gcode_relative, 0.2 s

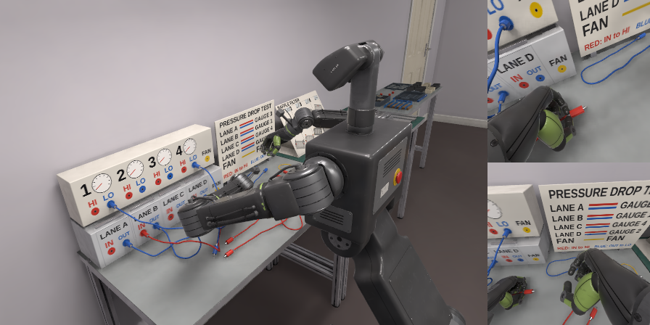R 487 -193 187, 12 58 -81, 94 -33 -10, 4, tips 18 33 106, 18 61 108, 6 43 74, -10 40 67, -21 39 60. L 511 -19 9, 2 -31 -95, -100 -4 0, 0, tips 18 -38 105, 19 -55 106, 7 -44 69, -10 -40 62, -21 -40 55. Base. Camera -299 785 738, 62 -66 -42, -75 -66 -6

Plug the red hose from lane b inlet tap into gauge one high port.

T2 G91 G1 X0.8 Y0.1 Z15.2 A0.0 B0.0 C0.0 S0.6
T2 M100 (thumb) -0.2 2.0 1.5
T2 M100 (index) -1.1 -2.8 1.2
T2 M100 (middle) 0.1 -0.1 -2.7
T2 M100 (ring) 0.1 0.0 -2.7
T2 M100 (little) -0.4 0.2 -1.5
